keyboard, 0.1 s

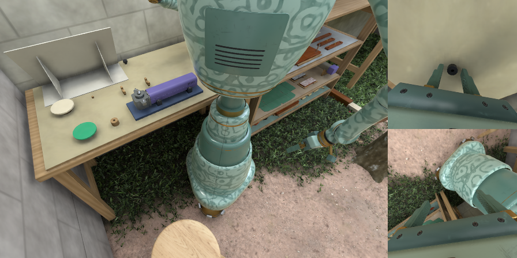R 478 764 505, -40 89 22, -89 -32 -31, 110. L 13 605 1123, -1 100 0, -98 -1 22, 42. Base. Camera 1408, -1 77 64, 100 1 0

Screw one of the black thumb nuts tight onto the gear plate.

-
